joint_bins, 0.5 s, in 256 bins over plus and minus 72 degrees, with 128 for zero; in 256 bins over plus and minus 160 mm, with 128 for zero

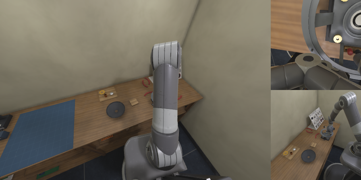R joints 4 34 -28 117 14 57 13, 441 -171 111, -14 19 -97, 15 -97 -21, 32, tips 0 30 123, 30 -54 62, 0 85 179, -30 -55 58. Torso joints 817. Base. Camera 17 140 864, 64 -13 -75, -20 -98 0

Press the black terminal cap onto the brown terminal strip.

129 131 129 127 130 126 127 55 128 128 128 128 128 128 128 129 128 128 128 128 128 128 128 128
